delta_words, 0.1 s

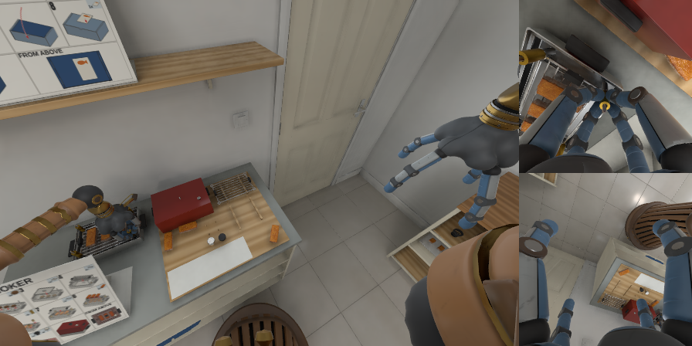R 436 376 300, 0 100 0, -99 0 -12, 195, tips 0 -110 179, 109 0 179, 0 109 179, -109 0 179. L -593 828 372, 0 100 0, 96 0 29, 11, tips 0 14 179, 16 0 178, 0 -17 179, -15 -1 178. Base. Camera 906, 0 75 66, 100 0 0

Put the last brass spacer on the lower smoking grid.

R right 0 tipaway 0 L right 0 open 1t500501500i501500500m500499500r499500500 B500500500
